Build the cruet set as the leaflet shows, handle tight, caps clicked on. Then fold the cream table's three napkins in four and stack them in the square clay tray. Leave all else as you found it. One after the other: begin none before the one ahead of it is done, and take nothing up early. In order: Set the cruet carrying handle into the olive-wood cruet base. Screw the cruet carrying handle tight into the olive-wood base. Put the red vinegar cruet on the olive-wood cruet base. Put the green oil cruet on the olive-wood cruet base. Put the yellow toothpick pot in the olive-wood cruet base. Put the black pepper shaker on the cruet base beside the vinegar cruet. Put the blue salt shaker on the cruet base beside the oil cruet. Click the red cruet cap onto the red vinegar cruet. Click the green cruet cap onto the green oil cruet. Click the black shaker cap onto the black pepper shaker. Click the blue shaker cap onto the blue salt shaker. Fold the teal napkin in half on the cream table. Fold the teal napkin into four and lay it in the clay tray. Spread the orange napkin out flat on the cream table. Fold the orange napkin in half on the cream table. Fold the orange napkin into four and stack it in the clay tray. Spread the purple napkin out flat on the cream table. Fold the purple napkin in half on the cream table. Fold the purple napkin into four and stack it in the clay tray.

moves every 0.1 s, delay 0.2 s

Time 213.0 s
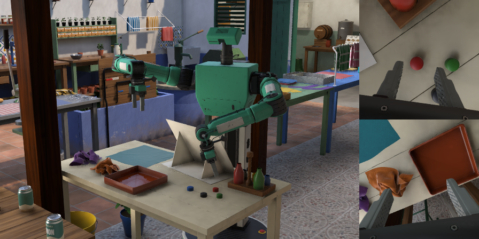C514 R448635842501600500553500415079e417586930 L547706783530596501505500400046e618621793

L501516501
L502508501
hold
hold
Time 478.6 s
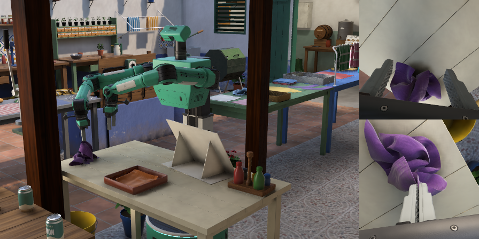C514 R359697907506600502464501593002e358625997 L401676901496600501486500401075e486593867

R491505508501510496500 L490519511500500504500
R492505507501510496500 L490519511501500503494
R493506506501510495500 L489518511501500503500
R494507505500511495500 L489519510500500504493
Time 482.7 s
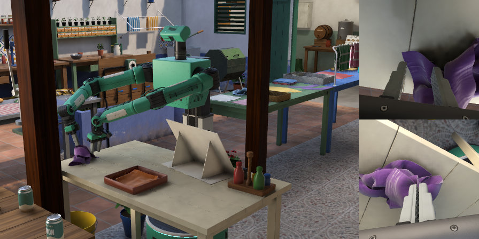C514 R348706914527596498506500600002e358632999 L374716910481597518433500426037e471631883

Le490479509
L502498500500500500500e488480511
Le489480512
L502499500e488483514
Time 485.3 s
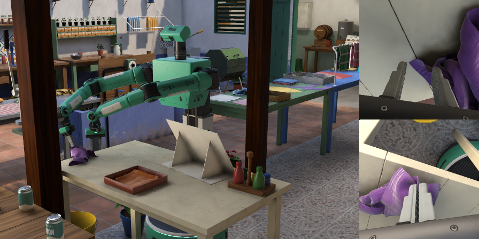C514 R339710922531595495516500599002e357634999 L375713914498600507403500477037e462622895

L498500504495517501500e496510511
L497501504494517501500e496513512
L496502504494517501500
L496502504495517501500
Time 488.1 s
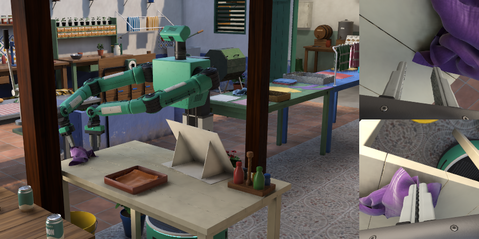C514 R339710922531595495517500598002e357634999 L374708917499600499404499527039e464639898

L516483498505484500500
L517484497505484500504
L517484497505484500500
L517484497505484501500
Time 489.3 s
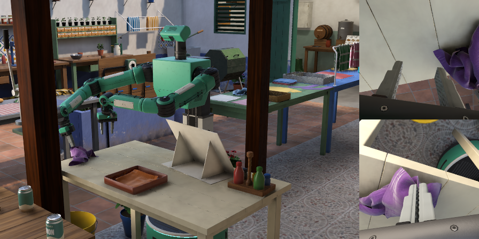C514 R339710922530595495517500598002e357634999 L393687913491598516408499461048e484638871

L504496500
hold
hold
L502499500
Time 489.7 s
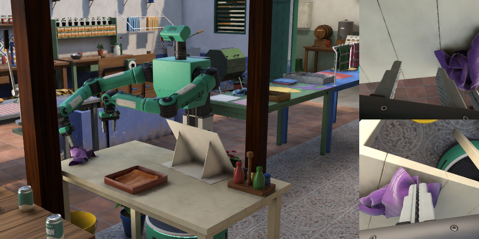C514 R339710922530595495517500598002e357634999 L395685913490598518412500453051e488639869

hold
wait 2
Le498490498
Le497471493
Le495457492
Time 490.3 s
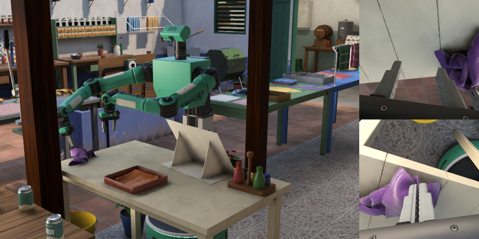C514 R339710922530595495517500598002e357634999 L396685913490598518412500453051e488639868

Le494453495
Le492453500
Le492454503
Re501503496 Le492455506
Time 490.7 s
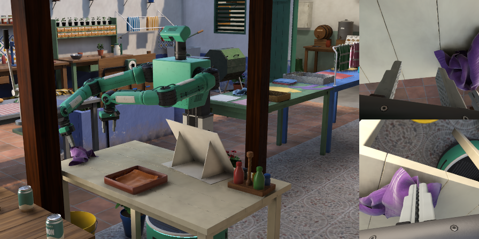C514 R339710922530595495517500598002e357634999 L395685913490598518412499453051e486623866

L502499499e491458510
Le490458514
L502499500e489462517
Le489463520
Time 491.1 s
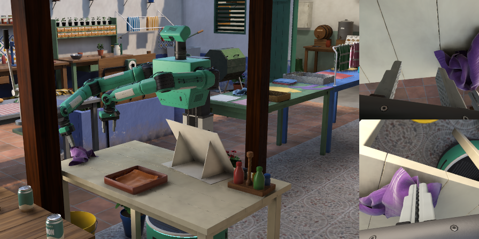C514 R339710922531595495517500598002e357634999 L395685913490598518412499453051e483604868

L502499499e491475516
Le495491508
L502499500
hold
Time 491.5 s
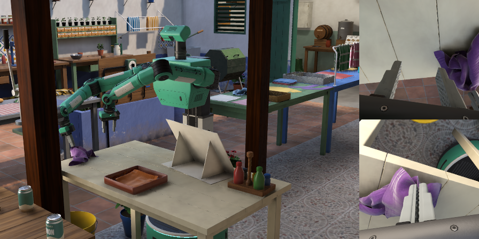C514 R339710923530595495517500598002e357634999 L395685913490598518412499453051e479588875

hold
hold
R503494500 L503498501501497501500
R505488498500502501500 L505497501502495502500
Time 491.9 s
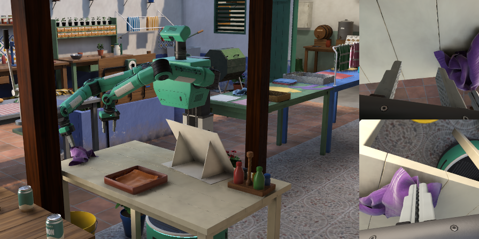C514 R339710922530595495517500598002e357634999 L395685913490598518412499453051e479588875

R507481495500503502500 L508496501502492503500
R509477493501503503500 L509495502502490504500
R510474493501504503500 L509495502503489505500
R511474493501504503500 L510495502503488505500e510487496
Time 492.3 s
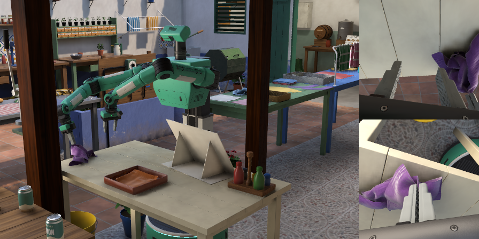C514 R341705921529596494520500598002e357633999 L397684913485597519416498446051e481586873

R511473493501504503500 L510494501503488505500e509483499
R511473492501504503500 L510494502503488505500e508483500
R510472492501504504500 L510495502503488505500
R511473492501504503500 L510494502503488506500
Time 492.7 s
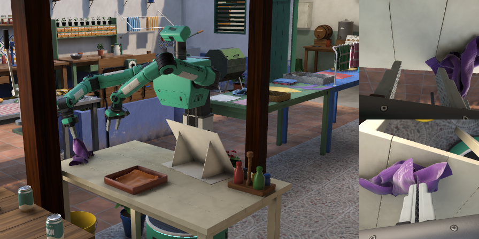C514 R345695918524597494526500597002e356628999 L400682914475595520427495432051e486579872

R511473493501504503500 L510494501503488506500e507485503
R512473494501505503500e499486494 L510494501503487505500e507487502
R512473493501505503500 L510495501503487505500e504488504
R513473493501505503500 L509494501503488505500e502482510
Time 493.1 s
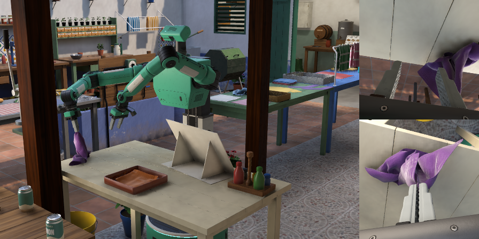C514 R349684915519598494531500595002e355623999 L404680915464591519440492420051e489571874

R514475494501505502500 L510495501503488505500e498479517
R514475495501505502500 L510494502502488505500e498480518
R514475495501506502500 L511495503503488505500e505495499
R515475494501506502500 L512496503504488505500e518520468
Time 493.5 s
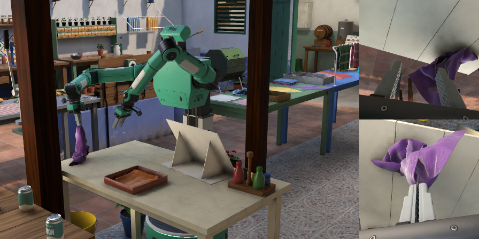C514 R354673912515599494539500592002e355617999 L407678915454588515456492411051e489562880

R516475493501506502500 L512496500504488505500e523533457
R516474493502506502500 L511495499503488506500e521533463
R515474495502506501500 L509494501502487506500e516529472
R515474496501506501500 L509493503503487505500e514527477
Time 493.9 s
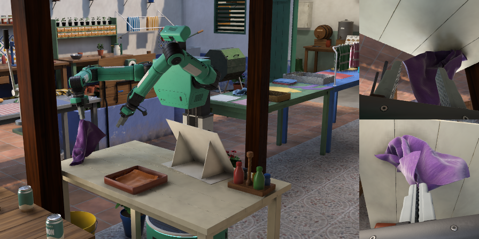C514 R360664910511599494546500589002e355612999 L411676915446583510472494404051e496566871

R515474496501506502500 L509494502503488505500e513525480
R515474495501506502500 L510495501503488506500e512523483
R514476495501505502500 L510495500503489506500e510520487
R513479495501505502500 L509495500502490505500e507517490
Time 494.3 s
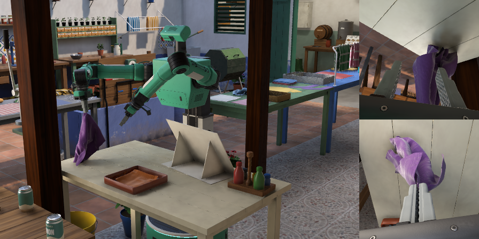C514 R365653908508600495554500584002e356607999 L415674916438579503491497401051e503577861

R510483497501504501500 L507495500502492503500e505513493
R508488499 L505497501501495502500
R504494499500501500500 L503499501501497501500
R502497500 L502499501
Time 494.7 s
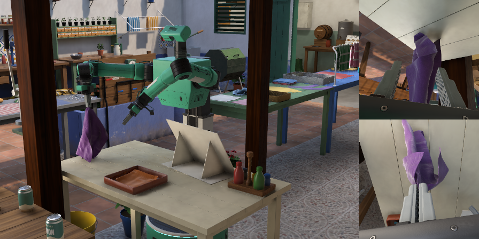C514 R370645906506600496559500581002e356602999 L418672916434575497504500400051e506584856

hold
hold
hold
hold
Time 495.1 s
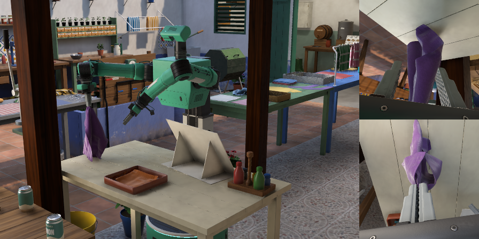C514 R370644906506600496560500580002e357602999 L418672916433575496506501400051e506585856

hold
hold
hold
R502499500
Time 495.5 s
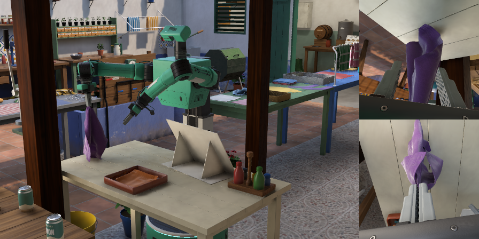C514 R370644906506600496560500580002e357602999 L418672916433575497506501400051e506585856

hold
hold
hold
hold
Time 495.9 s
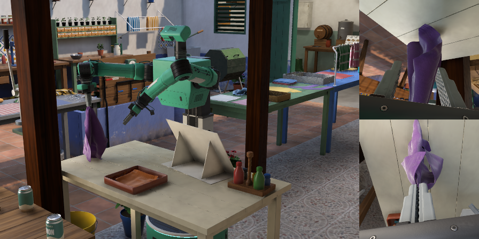C514 R370644906506600496560500580002e357602999 L418672916433575497506501400051e506585856

hold
hold
hold
hold
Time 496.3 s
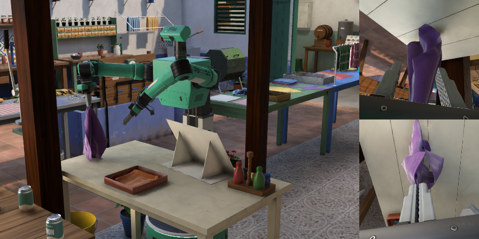C514 R370644906506600496560500580002e357602999 L418672916433575497506501400051e506585856

hold
hold
hold
hold
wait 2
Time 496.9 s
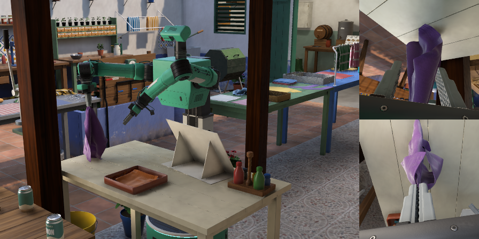C514 R370644906506600496560500580002e357602999 L418672916433575497506501400051e506585856

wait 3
R503498498 L500496498499498501500
R506497494 L498493496499496502497
R510496490 L496490493499494503500
R512495487 L495488490498493504500
R513494486500500501500 L494487488498492504500
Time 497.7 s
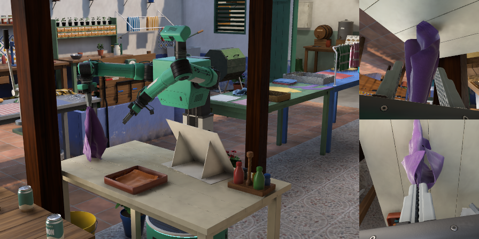C514 R371644904506600496560500580002e357602999 L417670915432573493510500400048e506585856

R514494485 L494486488498491505496e498497502
R514495485 L494485488498490505500e497496503
R514495485 L494485488498490504500
R513495486 L493485488498490504500
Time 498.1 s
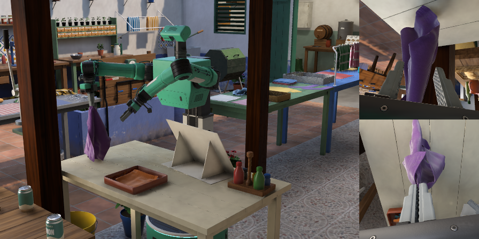C514 R376642898506600496559500580002e359600992 L415665910429569483522498402044e506584856

R513494485 L493484488497491505496
R514495485499499500500 L493485489497491505500
R514495485 L494485488498491505500
R514494485 L494485488498490504500
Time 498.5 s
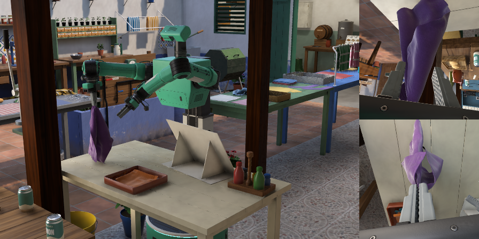C514 R381640892506600496559500580002e362599986 L411659905429564471535497406040e505583857

R514494485 L494484488498490504496e495495505
R513494485 L494485489498491505500e494494506
R513494486500499500500 L494485488498491505500e495495505
R514494485 L494485488498490504500e494498504
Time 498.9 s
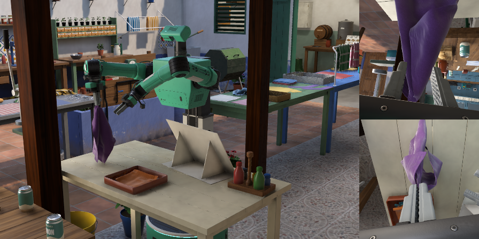C514 R387639885506600495559500581002e365598979 L408653899430559460548497412036e503582859

R514495485 L494485488498490504496e494499504
R514495485500500501500 L495485488497491505500
R513495486 L495484489497491505500
R513495486 L495485490498491504500
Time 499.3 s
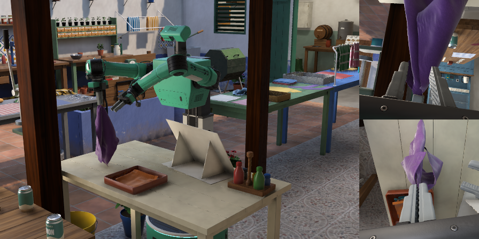C514 R392637879506600496558500581002e369597972 L406647894433553449560498420032e501580861

R511495488 L495487492499492503500
R508496491 L497491493499494503500
R506497494 L499494495499496502500
R504498498 L500496498499498501500
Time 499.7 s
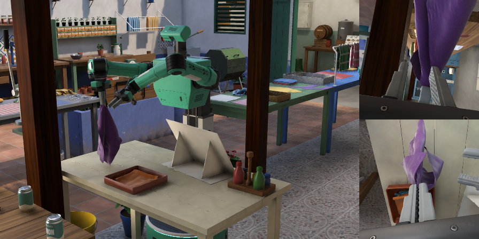C514 R397635873505600496558500582002e373595966 L403642890437548440569500427032e499579863

hold
hold
hold
hold
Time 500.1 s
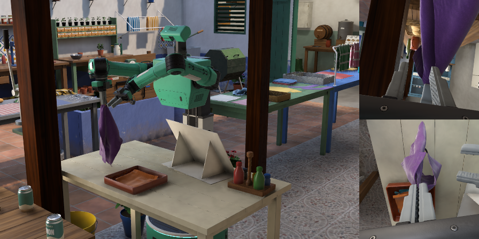C514 R398635872505600496558501581002e374595964 L403641889438547437571500429032e498579863

hold
hold
hold
hold
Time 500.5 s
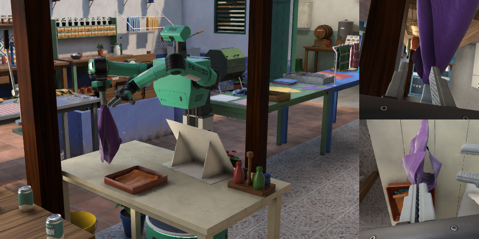C514 R398635872505600496558501581002e374595964 L403641889438547437571500429032e498579863

hold
hold
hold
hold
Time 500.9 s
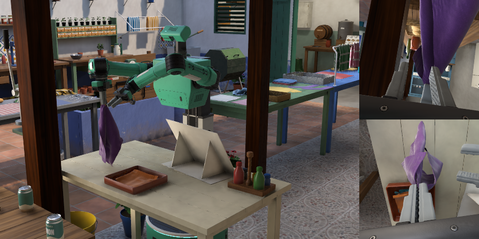C514 R398635872505600496558501581002e374595964 L403641889437547437571500429032e498579863

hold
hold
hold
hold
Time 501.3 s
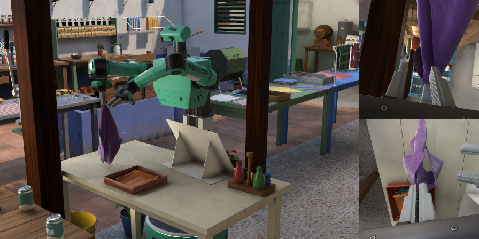C514 R398635872505600496558501581002e374595964 L403641889437547437571500429032e498579863

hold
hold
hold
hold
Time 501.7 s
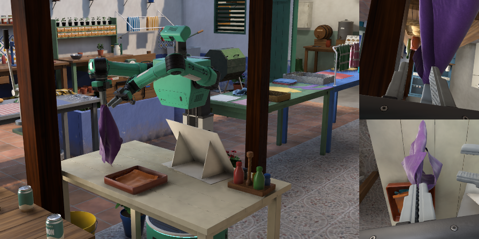C514 R398635872505600496558501581002e374595964 L403641889437547437571500429032e498579863

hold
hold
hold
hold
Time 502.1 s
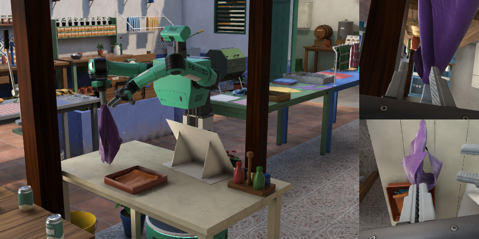C514 R398635872505600496558501581002e374595964 L403641889437547437571500429032e498579863

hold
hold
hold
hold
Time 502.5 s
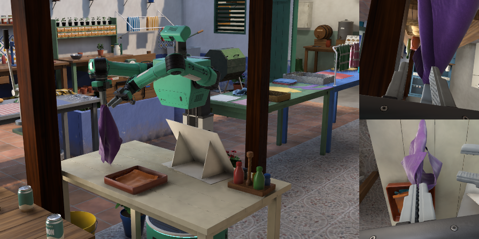C514 R398635872505600496558501581002e374595964 L403641889437547437571500429032e498579863

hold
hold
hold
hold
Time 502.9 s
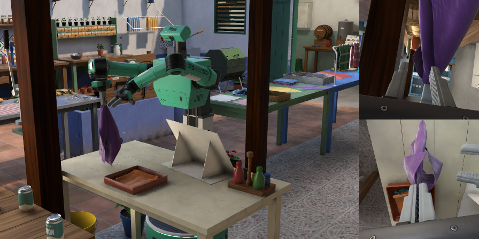C514 R398635872505600496558501581002e374595964 L403641889437547437571500429032e498579863

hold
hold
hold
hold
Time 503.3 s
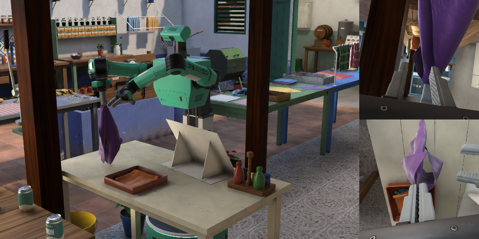C514 R398635872505600496558501581002e374595964 L403641889437547437571500429032e498579863

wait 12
L499500500500498500497
L497500500499496501500e491500506
L494500500499493501500
L492500499499491501497
L491501499499489501500
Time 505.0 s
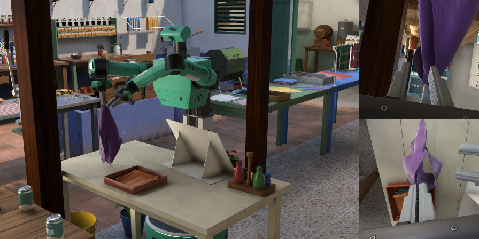C514 R398635872505600496558501581002e374595964 L402641888439546436573500431029e496579864

L491501498498489501500
L491501499498489501500
L491501499499489501497
L492501499499489501500e482508514
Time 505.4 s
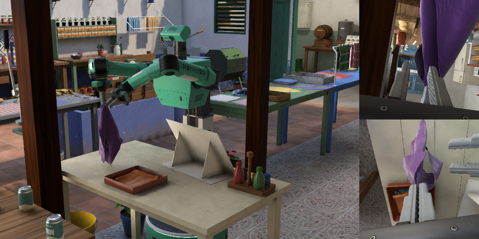C514 R398635872505600496558501581002e374595964 L398642888449545427582500442026e488581869

L493500499499491501500e484505514
L495499500499493501500
L497499500499495501500
hold
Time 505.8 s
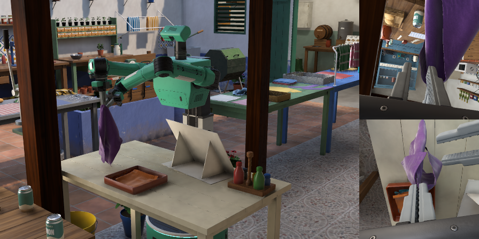C514 R398635872505600496558501581002e374595964 L394643887460543419590500456023e481583875

hold
hold
L500502495
L498504490500500499500
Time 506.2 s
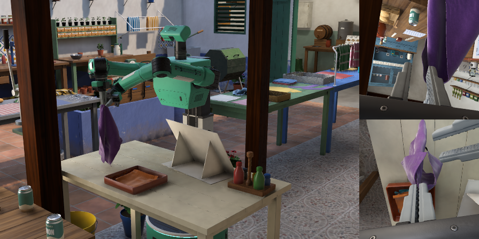C514 R397635872505600496558501582002e374595964 L393643887463542417591500460023e479584877

L497506486
L497506485
L497507485
L497505487
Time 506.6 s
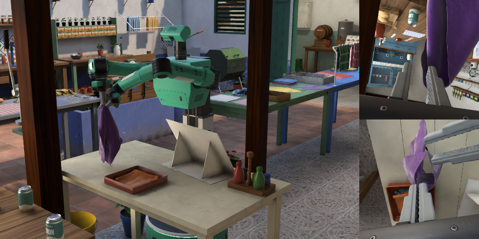C514 R397635872505600496558501581002e374595964 L392644883464542417592499460023e479585876

L498504491
L499502494
hold
L501499499
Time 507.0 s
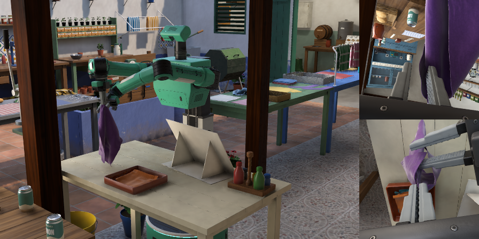C514 R398635872505600496558501581002e374595964 L390647878464542417592499460023e480588874

L501499500500500500477
hold
hold
L502499501
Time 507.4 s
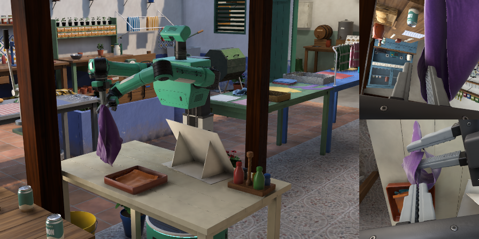C514 R398635872505600496558501581002e374595964 L390647877464542417591499460011e481588874

Le500498501
hold
hold
hold
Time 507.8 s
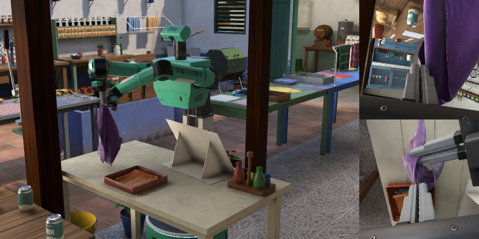C514 R398635872505600496558501581002e374595964 L390647877464542417591499460002e481588874

hold
hold
hold
hold
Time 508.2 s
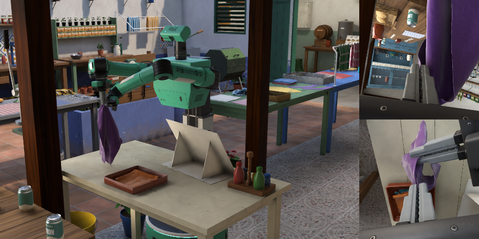C514 R398635872505600496558501581002e374595964 L390647877464542417591499460002e481587874

hold
hold
hold
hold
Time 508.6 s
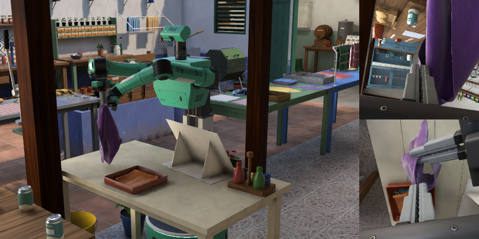C514 R398635872505600496558501581002e374595964 L390647877464542417591499460002e481587874

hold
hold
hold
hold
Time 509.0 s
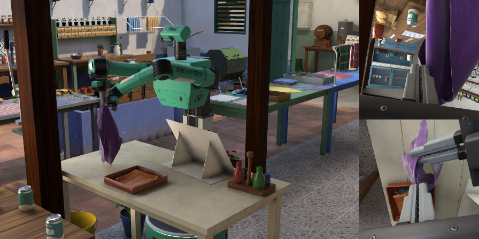C514 R398635872505600496558501581002e374595964 L390647877464542417591499460002e481587874

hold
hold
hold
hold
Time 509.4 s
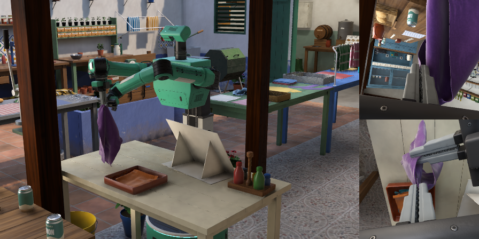C514 R398635872505600496558501581002e374595964 L390647877464542417591499460002e481587874

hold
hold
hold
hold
